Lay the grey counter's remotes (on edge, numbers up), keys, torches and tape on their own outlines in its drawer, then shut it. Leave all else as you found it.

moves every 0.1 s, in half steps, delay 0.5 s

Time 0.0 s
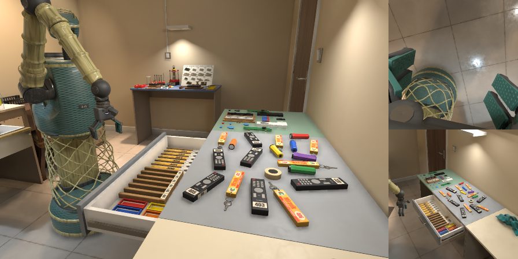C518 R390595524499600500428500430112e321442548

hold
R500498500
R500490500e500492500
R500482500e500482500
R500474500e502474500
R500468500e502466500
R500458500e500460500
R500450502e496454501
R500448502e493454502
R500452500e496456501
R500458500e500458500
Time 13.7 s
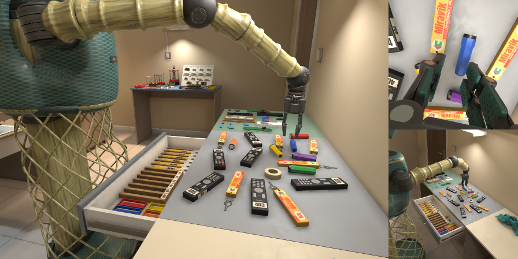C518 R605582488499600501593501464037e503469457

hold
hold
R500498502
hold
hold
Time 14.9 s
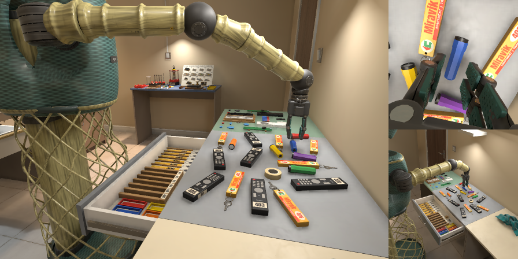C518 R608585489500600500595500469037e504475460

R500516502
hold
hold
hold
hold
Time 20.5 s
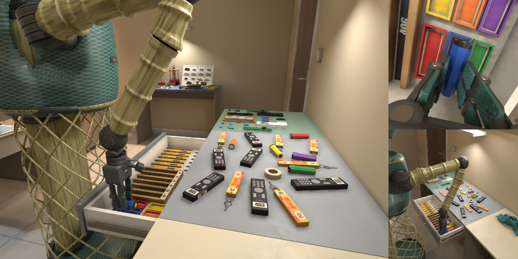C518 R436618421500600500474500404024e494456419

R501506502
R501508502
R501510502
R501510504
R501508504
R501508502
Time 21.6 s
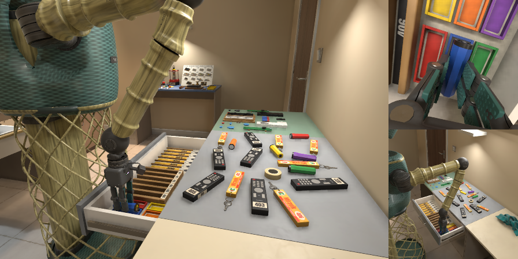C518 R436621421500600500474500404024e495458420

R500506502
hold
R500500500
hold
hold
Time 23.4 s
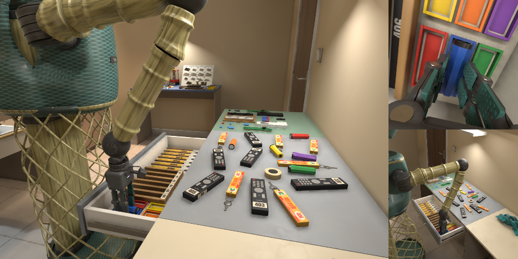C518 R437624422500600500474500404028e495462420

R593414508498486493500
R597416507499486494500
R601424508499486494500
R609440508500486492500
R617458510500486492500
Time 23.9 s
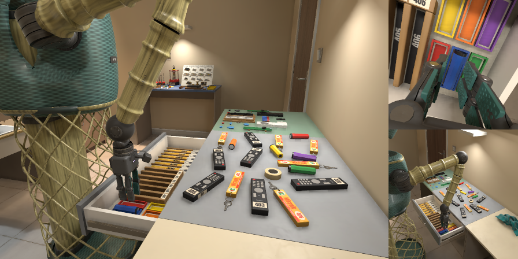C518 R445609422502600500478501403028e492441424

R623478509499486494500
R627494510499486494500
R627500510500488492500
R627500510500488492500
R627498510500486492500
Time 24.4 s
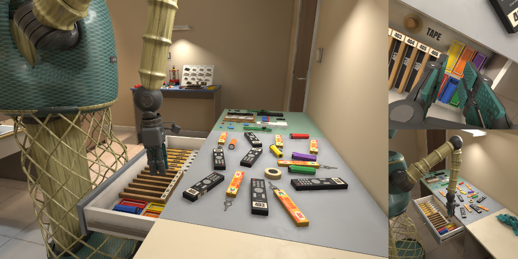C518 R475587424509600500492500400028e480409431

R625498509500486492500
R625500509500486490500
R627500512502488490500
R627498512502488492500
R623498509502486492500
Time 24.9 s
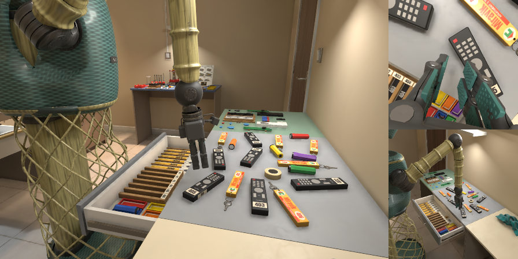C518 R506585427514599500503500400028e480409430

R619500510502486492500
R605500507502490492500
R579500507500492492500e509540480
R550500506e506528485
R522500503500498498500e504514493
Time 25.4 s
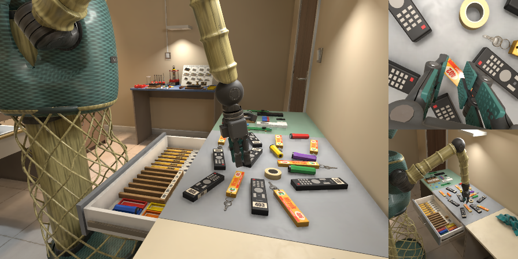C518 R541585430520598503516500401028e482418423

hold
hold
hold
hold
hold
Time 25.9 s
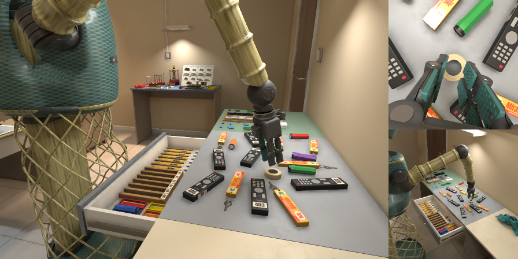C518 R565585432525597506525500403028e485429416

R498500501
hold
hold
hold
R500500500500500500540
R500500500500500500540
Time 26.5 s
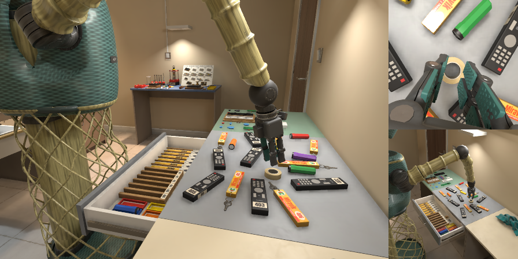C518 R566585432525597506525500403028e485430416

R500500502500500500535
hold
hold
hold
R498506500
R497522497
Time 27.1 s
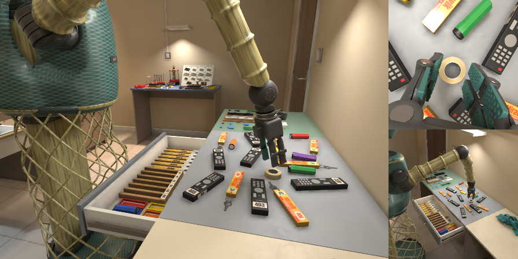C518 R566585432525597507525500403067e485430416

R497536497
R499544498
R500540498
R498534500
R498524501
hold
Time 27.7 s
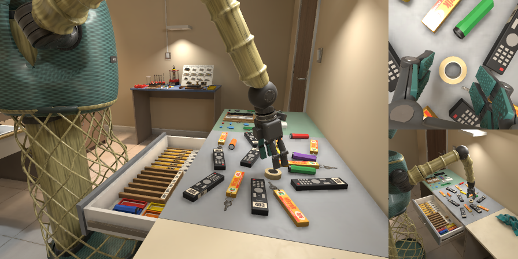C518 R565587432525597507525500403069e486431416

hold
hold
hold
R500500500500500500482
hold
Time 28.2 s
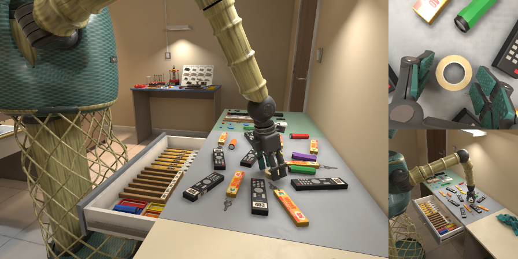C518 R565597431525597507525500403069e489439417

hold
hold
R500490502
R500466502
R489446504500502500500
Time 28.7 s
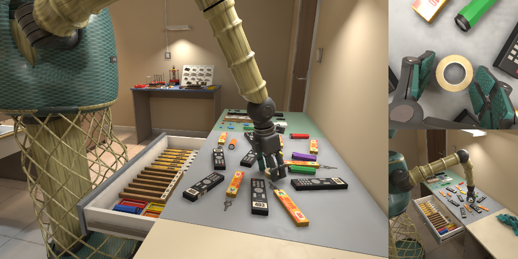C518 R565597431525597507525500403054e489439417

R460442513500506500500
R430452526500512500500
R401474536500518500500
R385494540500520502500
R379502541500522502500
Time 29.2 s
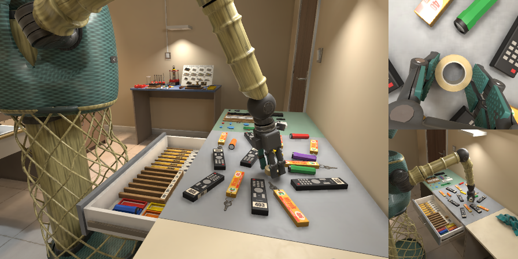C518 R565593431525597507525500403054e488437417

R380502539500522502500
R378502539500522502500
R377502540500522502500
R379500541501522502500
R379500541501522502500
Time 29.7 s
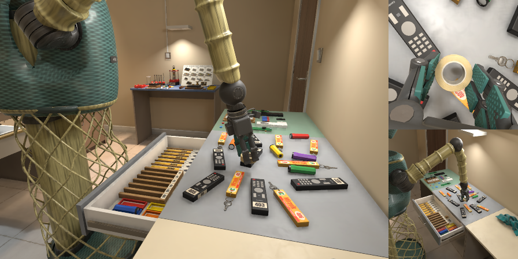C518 R538585440527596502508500400054e486415439

R380502539500522500500e500502584
R386510538500520500500e506518578
R397530537500518502500e520542564
R422556526501516502500e534570547
R462584512e544598523
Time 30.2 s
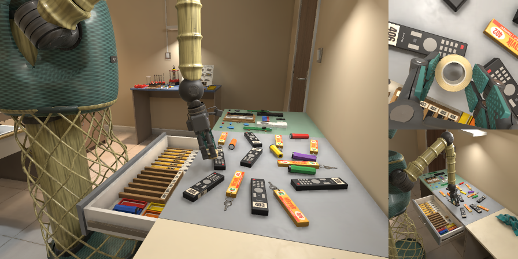C518 R508585449526596498489500401054e486410459

R496602501e546610505
R509602498e539610499
R511590498e531596499
R509568498e521572499
R509544498e512546501
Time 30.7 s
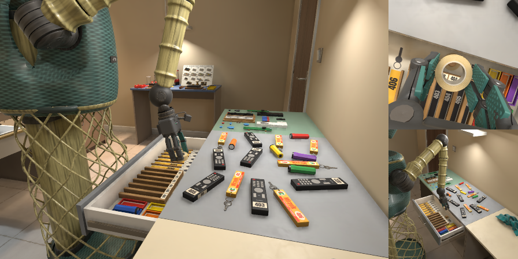C518 R482594458525596493473501404054e490419478

R504520499e504522499
Re500504498
hold
hold
hold
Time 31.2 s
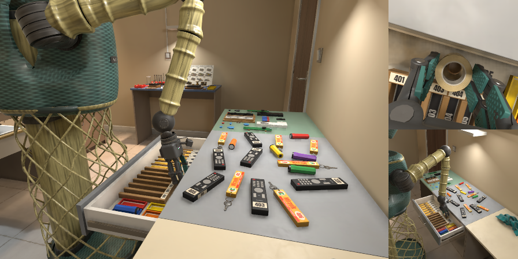C518 R484617457525597494473501404054e499445478

hold
R502500500
hold
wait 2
R500502498498502500500
R503504495
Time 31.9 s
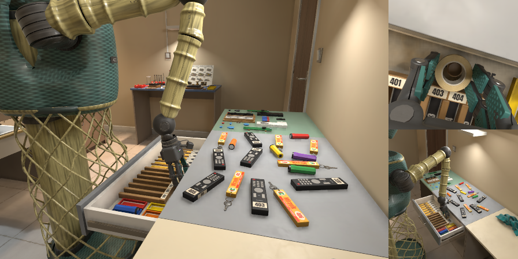C518 R485619457525597494473501404054e500448478

R503506495500502500500
R500510498
R498512500
R500510500
R500510500
R500510500
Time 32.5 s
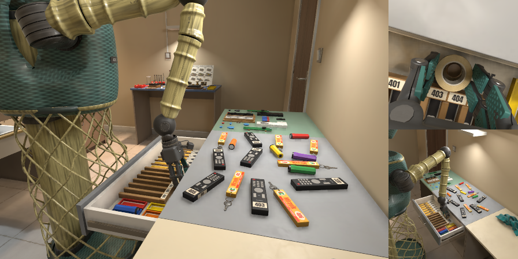C518 R485619457525596493472500404054e500449479

R500510500
R500510502
R500510502
R500510500
R500506500
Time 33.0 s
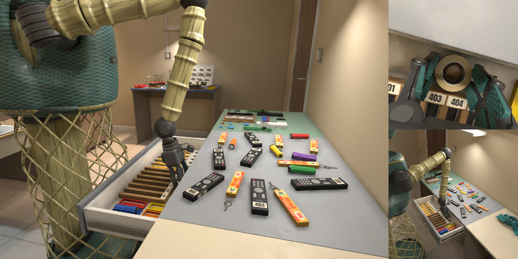C518 R485623456525597493471500404054e501452478

R500502500
hold
hold
R500502500500500500510
R500502500500500500509
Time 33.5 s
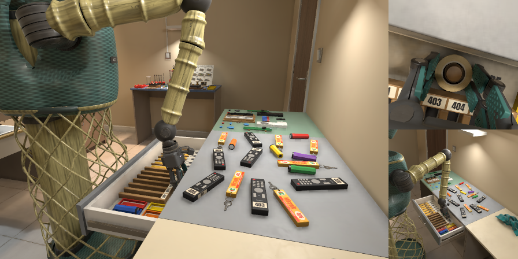C518 R485625456525597493471500404054e501455478

hold
hold
R498490501e499490496
R496468501e496464481
R493442502500500502500e489438469
R491416502501500504500
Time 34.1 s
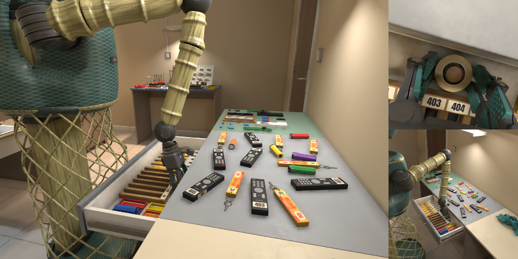C518 R485626456525596493471500404064e501455478

R491396504501500504500
R491384502502500507500
R502384511502494509500
R525394524502478511500
R549418543502460511500
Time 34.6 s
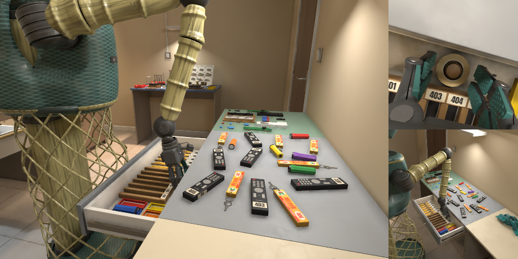C518 R484619456525597493471500404063e500448474

R576456559502444511500
R594488570500434510500
R600500573500430510500
R598500573498430508500
R598500571496430507500
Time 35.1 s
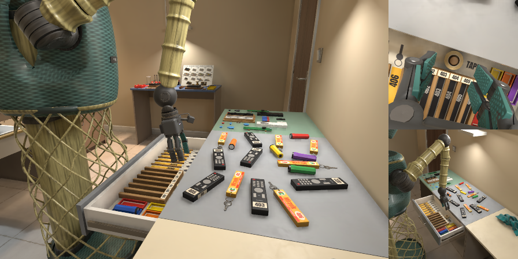C518 R487587460518598496482500402063e485409472

R598500571496430507500
R598500571497430505500
R595500568495432505500
R591500567495436503500
R580498560496444501500
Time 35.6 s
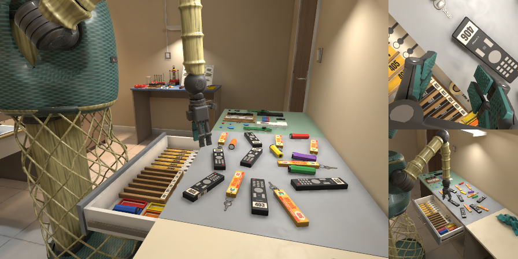C518 R509584477510599503537500407063e484408472

R559500545496458501500
R537500527498472500500
R516500512
hold
hold
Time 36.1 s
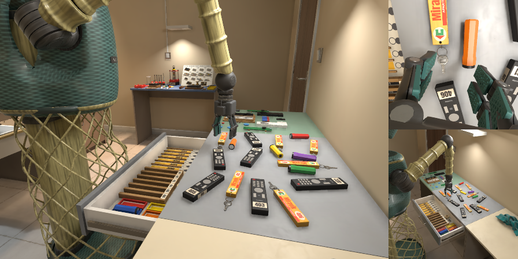C518 R535584496501600502586500449063e491419463

R500500502500500500500
R500500502500500500474
hold
hold
hold
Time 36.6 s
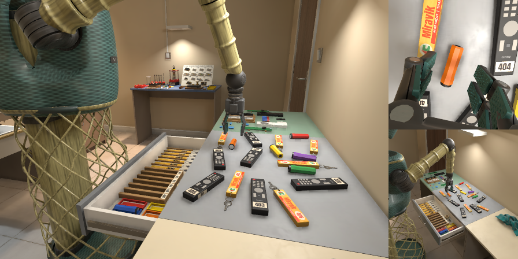C518 R544584503500600500595500469063e493426462

hold
R500514500
R498532501
R498542501
R500542502
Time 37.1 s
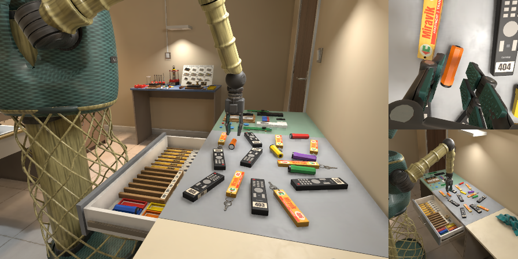C518 R544584503500600500595500469037e493425462

R500538500
R498530500
R498518500
hold
hold
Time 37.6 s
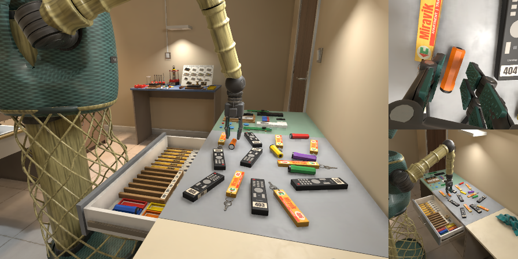C518 R544590503500600500595500469037e495430464

R500498500500500500480
hold
hold
hold
hold
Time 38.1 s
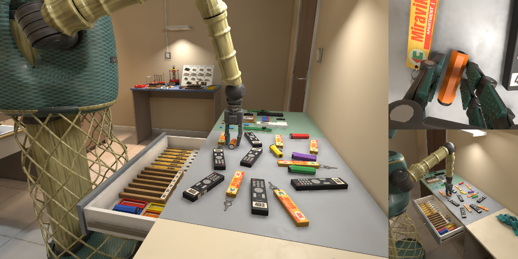C518 R544597503500600500595500469037e497435466

R500480500500500500493
R498454500500502500500
R479444476500512500500e480448479
R453450448500524502500
R434468423500536500500
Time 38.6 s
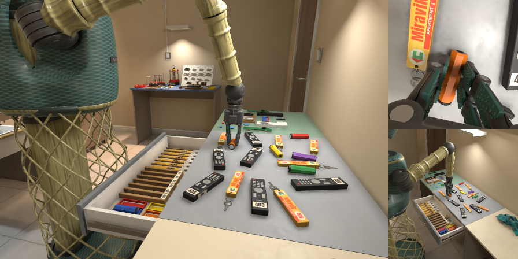C518 R544597503500600500595500469024e497435466

R422488411500544500500
R416500404500548502500
R416500404500548502500
R417500402500546502500
R417500402500546502500
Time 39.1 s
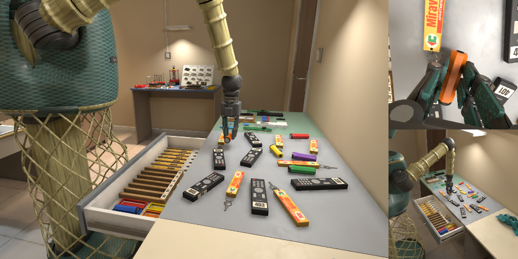C518 R535585493501600500589499454024e491420461

R417500402500548502500
R417498402500548502500
R417500402498546501500
R417500402498546501500
R418498404500548500500
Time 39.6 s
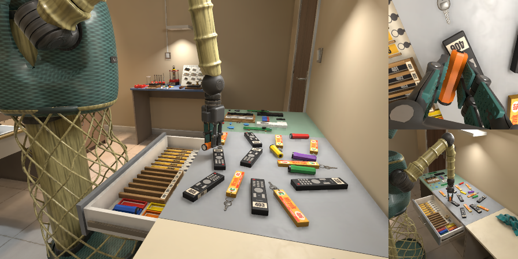C518 R515585469500600500563500423024e487412458

R416498404500548500500
R415500401500546502500
R417502402500546502500
R425518410498544501500
R434542423498538501500
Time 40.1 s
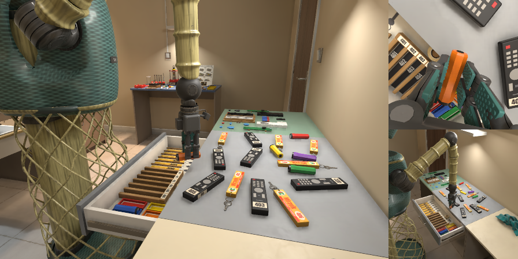C518 R490585440500600500519500402024e482407442

R460572451498524501500
R488596481
R502604499
R503600503
R501582502500500498500
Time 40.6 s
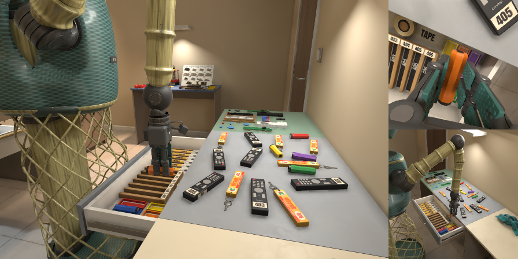C518 R470588417500600500481500402024e476409422

R500560500e521568499
R500532500e512538503
R500510502
hold
hold
